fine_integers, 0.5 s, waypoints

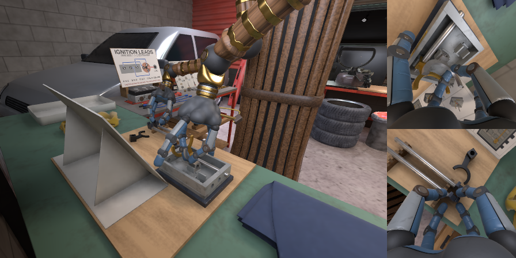R 271 -487 53, 58 14 -80, -13 -96 -26, 38, tips 0 -28 178, 29 0 179, 0 29 179, -29 0 179. L 508 -130 101, 33 -6 -94, 17 98 0, 0, tips 0 11 177, 116 0 177, -1 -9 178, -116 0 177. Base. Camera 876 114 395, -77 -48 -42, -54 84 3
27055,-48739,5315,-27785,3080,-8727,3793,0,-2823,17829,2871,27,17912,41,2930,17890,-2908,23,17877,50775,-13011,10084,2450,27923,-453,14,0,1064,17749,11572,-1,17693,-64,-910,17781,-11552,-1,17707,0,0,0

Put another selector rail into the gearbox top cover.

27251,-48730,5068,-27801,3083,-8730,2979,0,-2424,17929,2271,27,17912,41,2430,17890,-2408,23,17877,50861,-12965,9702,2441,27991,-535,0,0,415,17399,11620,-1,17619,-69,92,17180,-11616,1,17720,2,-1,2
